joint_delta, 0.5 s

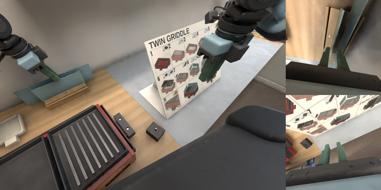R joints 128 73 -71 129 110 -109 -120, 358 -328 193, 1 0 -100, 0 -100 0, 21. L joints 123 21 -87 55 100 -85 -41, 674 143 115, 7 -24 -97, 97 25 0, 22. Torso joints 380. Base. Head -25 50. Camera 193 -33 428, 58 -27 -77, -42 -91 0

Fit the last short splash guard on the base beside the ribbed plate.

L476509499519486522507500 B500500500 E501500
